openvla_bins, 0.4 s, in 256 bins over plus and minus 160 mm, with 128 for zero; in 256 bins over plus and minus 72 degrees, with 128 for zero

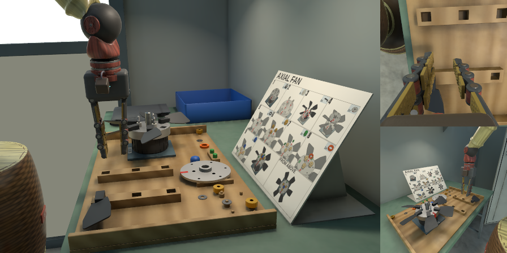R -181 46 778, 1 94 35, 99 -7 16, 31. Base. Camera 387, -3 -96 -28

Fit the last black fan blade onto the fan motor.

115 162 80 130 128 128 60 128 128 128
